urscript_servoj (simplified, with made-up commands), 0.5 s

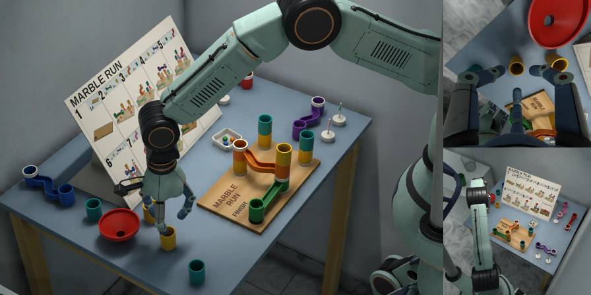R joints -44 50 78 -7 47 109, 408 425 89, 0 0 -100, 50 -86 0, 48, tips 0 -32 146, 28 16 146, -28 16 147. Torso joints 272. Base. Camera -347 1207 1202, 47 -60 -65, -80 -61 -1
servoj([-0.7740, 0.8652, 1.3560, -0.1306, 0.8226, 1.9031])
rq_move(169)
set_thumb([0.000, -0.032, 0.146])
set_index([0.028, 0.016, 0.146])
set_middle([-0.028, 0.016, 0.147])
set_torso([0.272])
set_base([0.000, 0.000, 0.0000])

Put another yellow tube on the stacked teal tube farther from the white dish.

servoj([-0.7721, 0.8876, 1.3546, -0.1340, 0.7982, 1.9052])
rq_move(168)
